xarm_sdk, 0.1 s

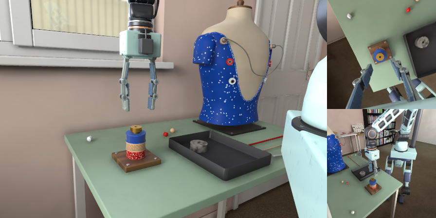R 444 -195 178, 1 0 -100, -65 -76 0, 60. Base. Camera 155 323 286, 38 -90 -21, -92 -39 4
arm.set_servo_cartesian([444.2, -195.4, 177.9, -179.9, -0.5, -40.6])
arm.set_gripper_position(370)
base.move(0.0, 0.0, 0.0)

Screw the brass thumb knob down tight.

arm.set_servo_cartesian([425.7, -186.4, 210.9, -180.0, -0.2, -40.6])
